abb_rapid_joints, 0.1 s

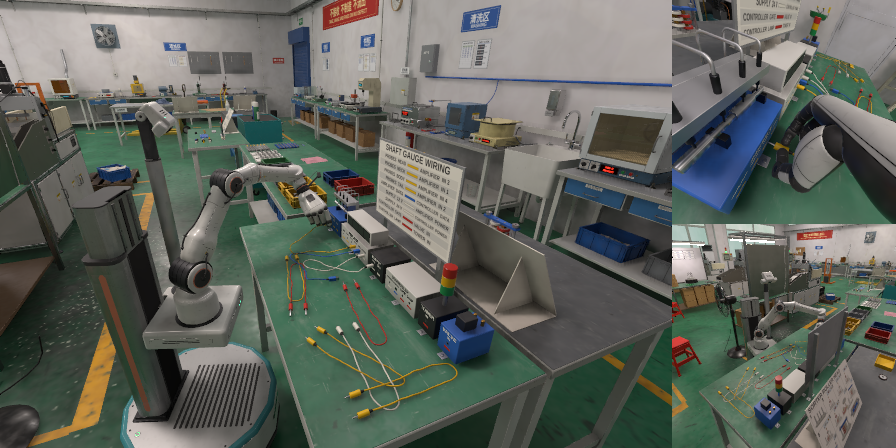R joints -57 32 74 -74 102 107, 559 438 859, 33 12 -94, 39 -92 2, 0, tips 26 51 155, 26 78 157, 10 64 88, -14 61 79, -31 60 72. Torso joints 295. Base. Camera 540 -1045 1554, 4 91 -42, 100 -4 0
MoveAbsJ [-56.5,31.6,73.8,-73.9,102.4,106.5], vmax, fine, tool0;
g_MoveTo 0.0;
Set_thumb [25.5,51.2,154.8];
Set_index [26.0,78.4,156.9];
Set_middle [9.6,63.9,88.3];
Set_ring [-14.5,61.1,78.9];
Set_little [-31.4,59.7,71.7];
Set_torso [295.2];
Set_base [0.0,0.0,0.0];

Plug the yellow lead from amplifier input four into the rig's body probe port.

MoveAbsJ [-56.2,32.2,73.0,-73.9,102.3,106.2], vmax, fine, tool0;
Set_thumb [26.9,57.9,151.5];
Set_index [26.9,71.6,152.8];
Set_middle [9.5,64.0,88.2];
Set_ring [-15.0,61.7,79.3];
Set_little [-30.5,59.2,72.3];
